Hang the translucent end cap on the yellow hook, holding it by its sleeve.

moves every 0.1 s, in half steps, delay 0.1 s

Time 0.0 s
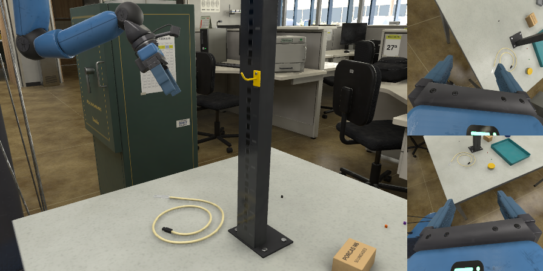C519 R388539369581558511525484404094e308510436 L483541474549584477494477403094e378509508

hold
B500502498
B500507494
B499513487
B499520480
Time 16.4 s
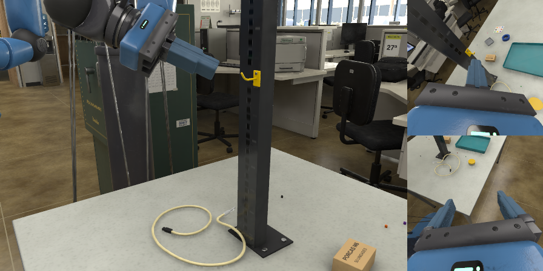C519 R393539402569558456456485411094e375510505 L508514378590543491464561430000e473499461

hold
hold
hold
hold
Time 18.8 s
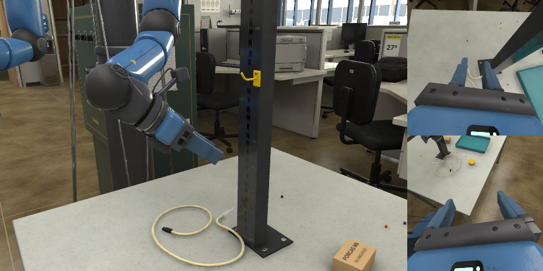C519 R393539403569558456456484411094e375510505 L508558403573562527534501406034e477501464

L512516518494464505500
L514512517495464507500
L511510514497468505500
L509506511499474506500
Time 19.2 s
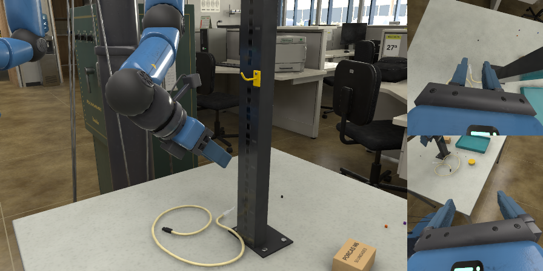C519 R393539402569558456456484411094e375510505 L511561407561567543559498419034e480498458

L508502506499480506500
L505502503500486503500
L503500503500492500500
hold
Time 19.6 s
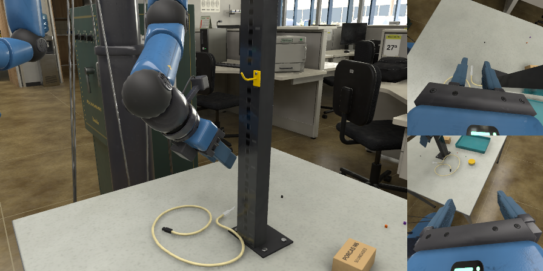C519 R393539402569558456456484411094e375510505 L513562408553568551569500428034e482495454

hold
hold
R500504500 L500504500
R500516500e500516500 L500516500e500516500
R500530500e500534500 L500532500e500536503
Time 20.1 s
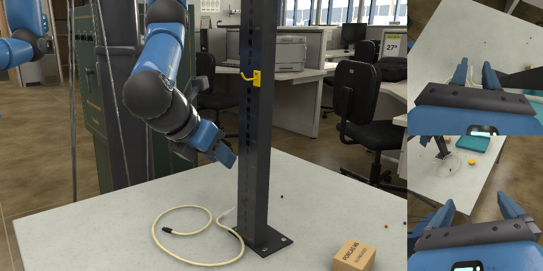C519 R393540402569558456456484411094e375510505 L513563408553568551570500428034e483495454

R500544500e500544500 L500544500e500544500
R500552500e500542500 L500552500e501538494
R500548500e500540500 L500548500e501536494
R501542502e500540500 L500542500e499538498
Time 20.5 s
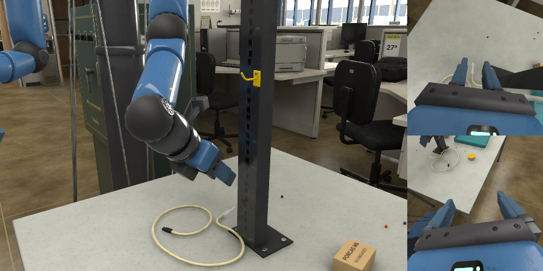C519 R393550402569558456456485411094e375518505 L513573408553568551569500428034e482503453

R501536502e500540500 L500536500e501542502
R498538501e500540500 L500536500e500542503
R498534501e500540500 L500532500e501542504
R500520500e500534500 L500520500e499538506
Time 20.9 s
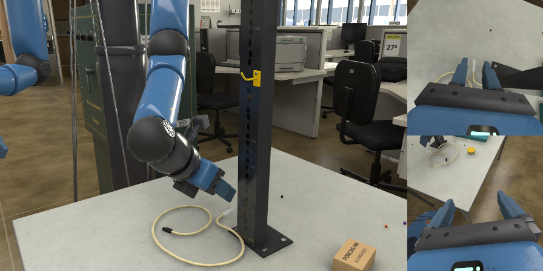C519 R393559403569558456456484411094e375527505 L513582408553568551569500428034e482512453

hold
hold
hold
hold
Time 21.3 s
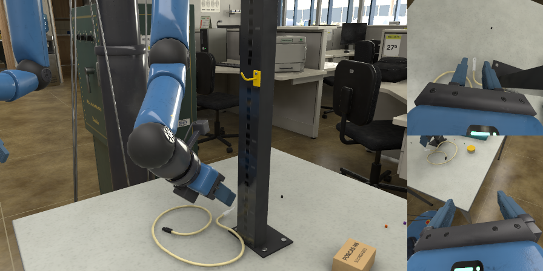C519 R393560402569558456456484411094e375531505 L513583408553568551569500428034e483517454

hold
L505516503500496500496
L511530507500492500488
L514534507500492500500
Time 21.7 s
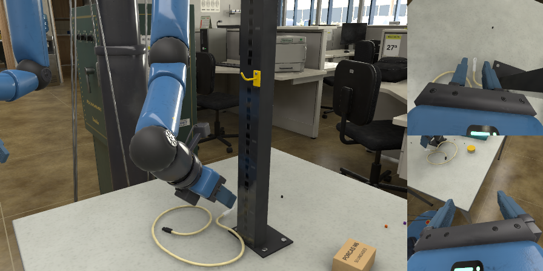C519 R393561403569558456456484411094e375531505 L513586409552568552571500430034e483516453

L509530505498494501485
L504524505
L501516502
L501508502
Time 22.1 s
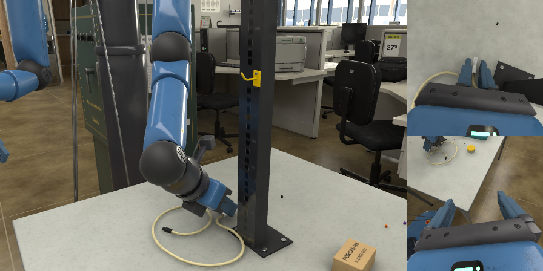C519 R393561402569558456456484411094e375531505 L515592410550568554573500432019e484513449

L500504500500500500500
hold
L500504500500500500481
hold
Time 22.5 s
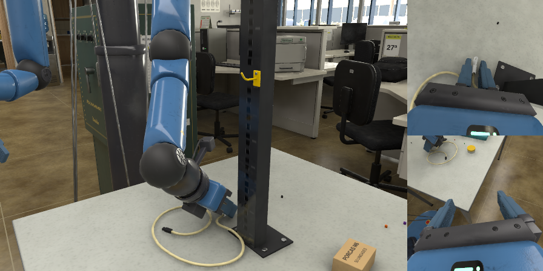C519 R393560403569558456456484411094e375531505 L515592410550568554574500432019e484512447

hold
hold
hold
hold
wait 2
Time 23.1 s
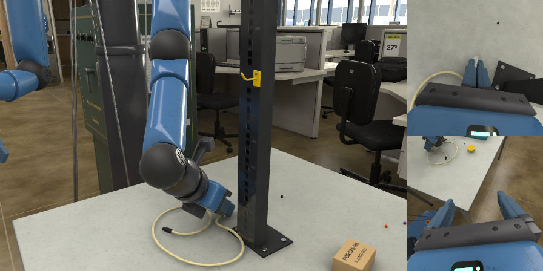C519 R393561403569558456456484411094e375531505 L515592410550568554574500432007e484512447

L492490494500504500500
L485474484500510497500
L481460477502520493500
L477456475502530490500
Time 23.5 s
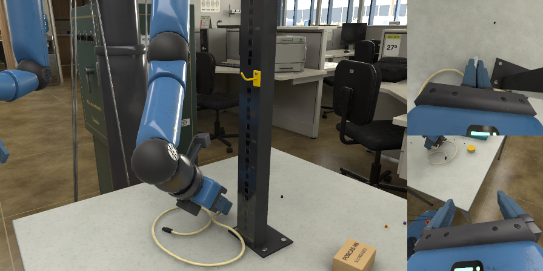C519 R393561402569558456456485411094e375531505 L513588407554567551570499428007e483513449

L478458474504534489500
L483462476505534488500
L488464476507534486500
L490466475508532488500
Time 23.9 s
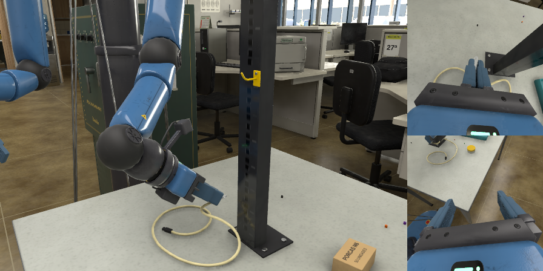C519 R393561403569558456456484411094e375531505 L509579402570561538549497413007e477516454

L491466474510532487500
L491464474511532485500
L490462475513532487500
L491460474514530486500
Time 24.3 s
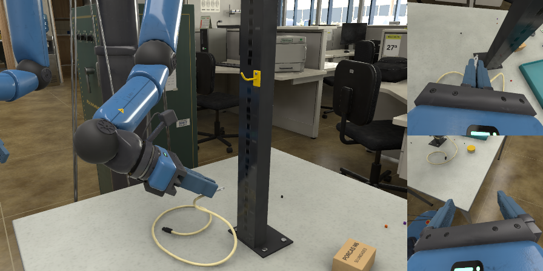C519 R393561402569558456456485411094e375531505 L507572396583551523527500404007e474518457

L493460475517528486500
L494458477520526486500
L494458477521524485500
L494456477523522484500
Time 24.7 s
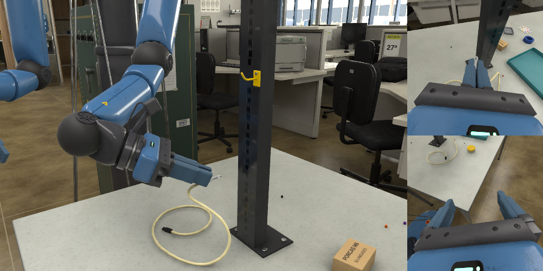C519 R393561402569558456456485411094e375531505 L505563391591539511506512401007e471519459

L494456479526520484500
L494456484526520484500
L497454487527516483500
L497454490530514483500
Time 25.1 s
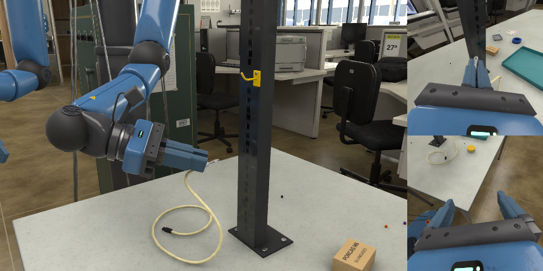C519 R393561402569558456456485411094e375531505 L504553386596527503494532405007e470518459

L497454490530512483500
L500456490530510483500
L502456490530508483500
L505454493530506483500
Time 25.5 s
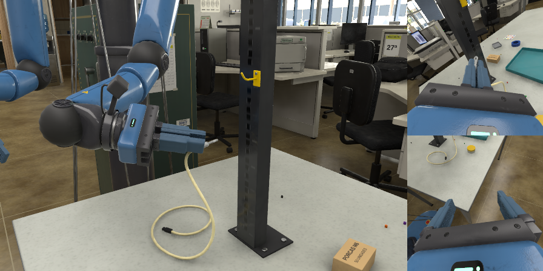C519 R393561402569558456456485411094e375531505 L503543384599514499492554416007e469518459

L506454495530504483500
L508454494532502482500
L508452491532500482500
L511450491532498482500
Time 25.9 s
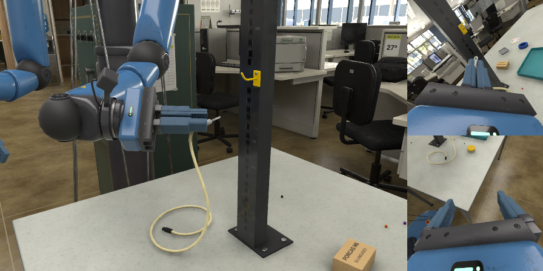C519 R393561403569558456456484411094e375531505 L505533382600501499498573431007e469518459

L511450491530496483500
L512450490530494483500
L515454490527492486500
L514460491521492488500
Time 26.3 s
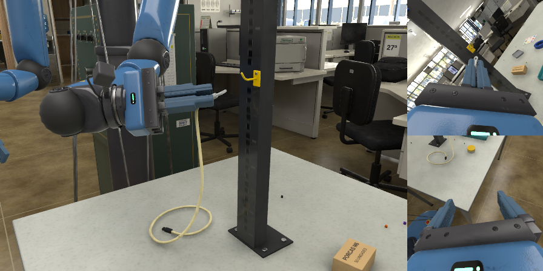C519 R393561402569558456456485411094e375531505 L507522380599489501510586450007e470517456

L511468494518494490500
L509476495515494493500
L507482496511496494500
L504488499506498495500
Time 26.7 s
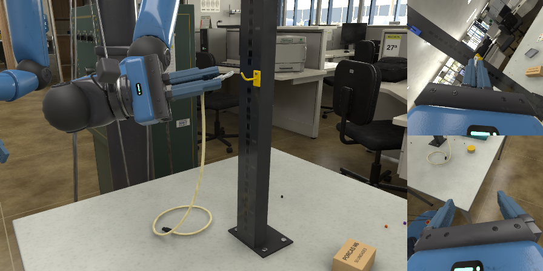C519 R393561402569558456456485411094e375531505 L510516379598482504518591462007e471515453

hold
L500498500
hold
hold
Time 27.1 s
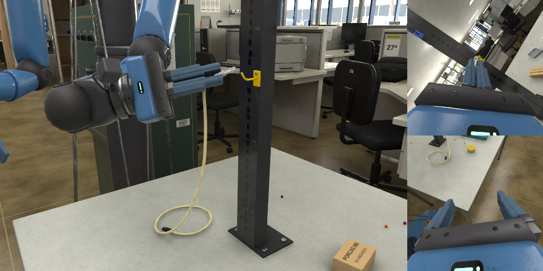C519 R393561402569558456456484411094e375531505 L510515379598480505520591464007e471515453

hold
L503498497
L509496495
L512498493
L512500493
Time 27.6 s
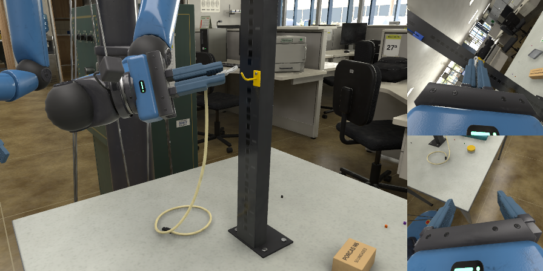C519 R393561402569558456456485411094e375531505 L511514378598480504520591464007e471515452

L510504497
L508506501
L505506503
L504506502503500497500
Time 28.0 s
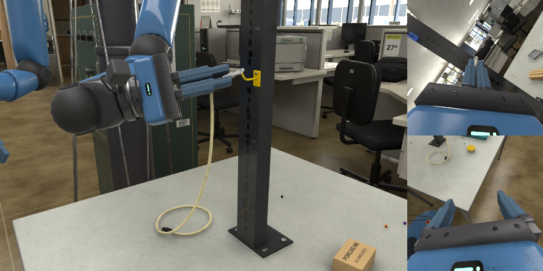C519 R393561402569558456456485411094e375531505 L513515377598480505520591464007e472514452

L505508503510500487500
L507510505517500476500
L507512505520500471500
L507510505521500469500
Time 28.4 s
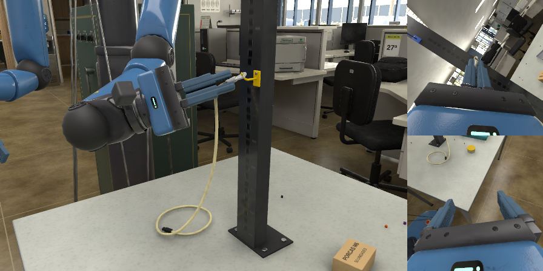C519 R393561402569558456456485411094e375531505 L514517378595468502531591472007e473515452

L508508506521500469500
L508508506521500469500
L509506508520500471500
L509504508518500475500
